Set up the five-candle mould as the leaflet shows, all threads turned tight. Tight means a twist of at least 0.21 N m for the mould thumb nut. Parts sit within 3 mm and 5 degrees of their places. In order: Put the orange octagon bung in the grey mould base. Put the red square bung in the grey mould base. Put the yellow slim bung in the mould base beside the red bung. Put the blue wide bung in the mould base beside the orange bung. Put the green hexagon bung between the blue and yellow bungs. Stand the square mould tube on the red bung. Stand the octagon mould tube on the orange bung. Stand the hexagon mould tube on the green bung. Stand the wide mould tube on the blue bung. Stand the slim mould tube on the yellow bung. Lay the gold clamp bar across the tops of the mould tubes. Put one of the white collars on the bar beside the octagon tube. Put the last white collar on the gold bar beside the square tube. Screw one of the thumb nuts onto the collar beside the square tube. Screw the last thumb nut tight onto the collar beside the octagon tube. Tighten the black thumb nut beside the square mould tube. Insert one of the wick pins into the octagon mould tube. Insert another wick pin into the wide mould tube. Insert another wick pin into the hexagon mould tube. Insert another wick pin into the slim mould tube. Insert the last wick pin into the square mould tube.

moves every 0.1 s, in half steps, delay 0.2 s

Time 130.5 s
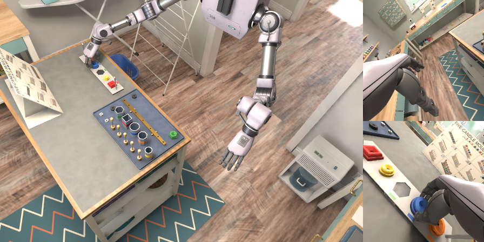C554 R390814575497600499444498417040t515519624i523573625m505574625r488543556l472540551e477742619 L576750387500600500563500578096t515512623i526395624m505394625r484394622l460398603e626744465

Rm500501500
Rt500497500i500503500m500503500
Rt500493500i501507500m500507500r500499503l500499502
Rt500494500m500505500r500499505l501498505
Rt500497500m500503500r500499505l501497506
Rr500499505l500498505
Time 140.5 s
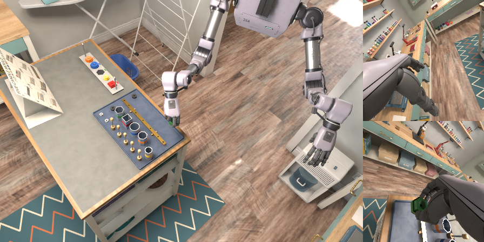C554 R517783453499600499518499402034t515522624i523571625m505572625r488542556l472540551e553754542 L666749395500600500541500591096t515512623i526395624m505394625r484394622l460398603e694744483

R428500572500522500500
R428502572500522500500
R426502573500522500500
R426500573500522500500
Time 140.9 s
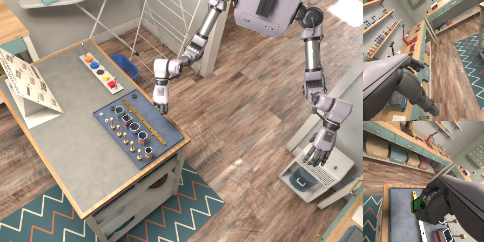C554 R502780468500600500502500400034t515522624i523571625m505572625r488542556l472540551e542757555 L666750395500600500541500591096t515512623i526395624m505394625r484394622l460398603e694744483

R428500570500522500500
R428500570500522500500
R426500573500522500500
R426500571500522500500
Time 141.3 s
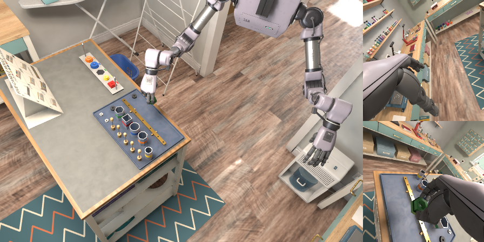C554 R486780484500600500485500401034t515522624i523571625m505572625r488542556l472540551e530756573 L666750395500600500541500591096t515512623i526395624m505394625r484394622l460398603e694744483

R426500573500522500500
R428500572500522500500
R428500572500522500500
R428502570500522500500
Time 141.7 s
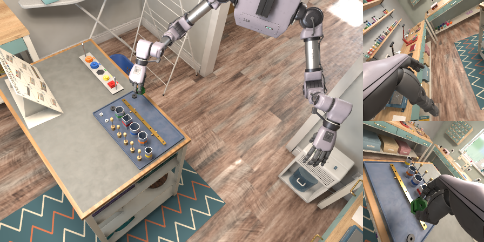C554 R470780500500600500468500405034t515522624i523571625m505572625r488542556l472540551e517749591 L666750395500600500541500591096t515512623i526395624m505394625r484394622l460398603e694744483

R426502573500524500500
R426500573500522500500
R426500575500522500500
R428498570500522500500
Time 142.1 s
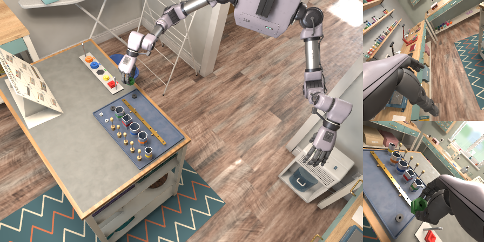C554 R454780516500600500452500412034t515522624i523571625m505572625r488542556l472540551e508736607 L666750395500600500541500591096t515512623i526395624m505394625r484394622l460398603e694744483

R428500570500522502500
R426500573500522502500
R430500570502522500500
R432500566500522500500t504525493m500486495r500501500
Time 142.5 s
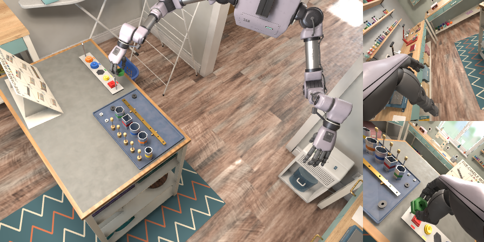C554 R437780532500600499438499421034t515522624i523571625m505572625r488542556l472540551e502722616 L666750395500600500541500591096t515512623i526395624m505394625r484394622l460398603e694744483

R444500556500518500500
R457500543502512500500
R477498523500506502500
R492500506
